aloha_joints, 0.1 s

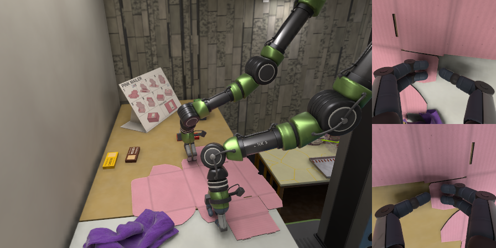R joints -6 30 41 -30 -74 -81, 618 -191 0, -5 19 -98, -10 98 20, 16, tips 0 -14 126, 12 20 131, -12 18 131. L joints -8 22 53 -28 -83 -71, 588 173 2, 1 -20 -98, -10 98 -20, 18, tips 0 17 128, 12 -18 131, -12 -18 131. Torso joints 756. Base. Camera 740 765 643, -10 -90 -43, -99 13 -4
[-0.147, 0.390, 0.925, -0.488, -1.450, -1.231, 0.14, 0.000, 0.017, 0.128, 0.012, -0.018, 0.131, -0.012, -0.018, 0.131, -0.104, 0.517, 0.711, -0.522, -1.286, -1.411, 0.13, 0.000, -0.014, 0.126, 0.012, 0.020, 0.131, -0.012, 0.018, 0.131, 0.756, 0.000, 0.000, 0.000]

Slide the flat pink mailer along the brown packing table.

[-0.144, 0.400, 0.914, -0.484, -1.435, -1.227, 0.23, 0.000, 0.029, 0.134, 0.012, -0.018, 0.131, -0.012, -0.018, 0.131, -0.101, 0.531, 0.699, -0.520, -1.255, -1.394, 0.33, 0.000, -0.038, 0.137, 0.012, 0.018, 0.131, -0.012, 0.023, 0.133, 0.753, 0.000, 0.000, 0.000]
